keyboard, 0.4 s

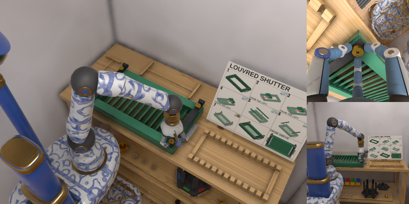R 49 1143 702, 1 100 0, -96 1 27, 30, tips 0 -23 146, 20 12 146, -20 11 146. Base. Camera 1220, -2 78 63, 100 3 0

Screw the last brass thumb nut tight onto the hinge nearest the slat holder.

> f1 q4
